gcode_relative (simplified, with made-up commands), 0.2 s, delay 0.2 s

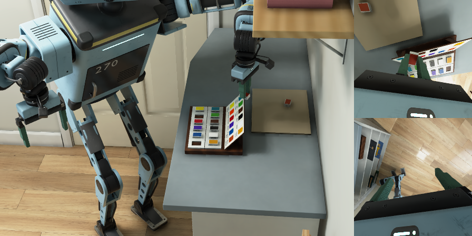R 420 -426 278, 0 0 -100, 0 -100 0, 110. L 496 274 143, 0 1 -100, 33 -94 -1, 21. Base. Camera 1687 -822 1286, -66 44 -61, 59 81 -5

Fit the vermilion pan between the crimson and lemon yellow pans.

T2 G91 G1 X-30.5 Y-30.5 Z-23.3 A-0.1 B-0.2 C7.0 S15.0
